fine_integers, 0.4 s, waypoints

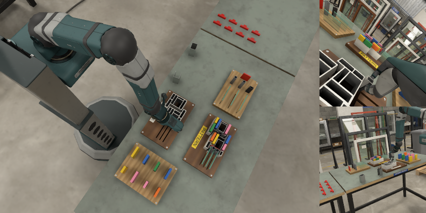R 112 -529 921, 5 -1 -100, 0 -100 1, 6, tips 15 30 124, 16 59 126, 6 44 63. Base. Camera -156 -588 1960, 29 16 -94, 54 -84 2
11240,-52931,92071,31270,-36,814,649,1531,3030,12393,1559,5934,12569,639,4425,6293,0,0,0

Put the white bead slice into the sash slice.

11254,-52931,92046,31276,-10,873,1395,1514,2416,12410,1444,6538,12586,639,4342,6289,10,0,-3
